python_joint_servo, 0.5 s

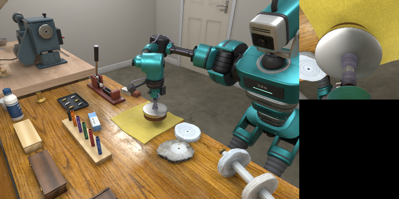R joints 142 69 -103 108 -82 92 -137, 401 -266 77, 0 1 -100, -7 -100 -1, 0. Torso joints 304. Camera 853 246 508, -55 -67 -50, -76 64 -2
arm.servo_j([2.475, 1.210, -1.793, 1.888, -1.427, 1.614, -2.399])
arm.gripper.move(0.000)
torso.move(0.304)

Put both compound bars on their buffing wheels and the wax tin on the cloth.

arm.servo_j([2.418, 1.287, -1.803, 1.810, -1.488, 1.580, -2.543])
